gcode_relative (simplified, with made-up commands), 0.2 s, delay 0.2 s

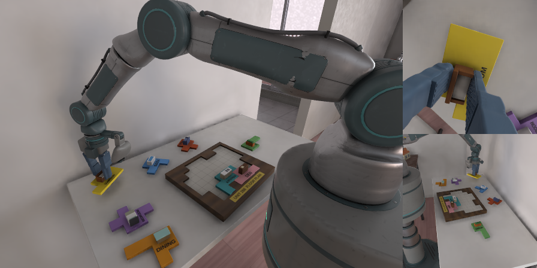R 727 104 848, 0 0 -100, -97 -26 0, 23. Base. Camera 141 442 1331, 43 -77 -48, -87 -49 0

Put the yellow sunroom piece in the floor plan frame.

G91 G1 X-37.7 Y-40.0 Z3.3 A-0.1 B0.1 C-4.7 S0.2
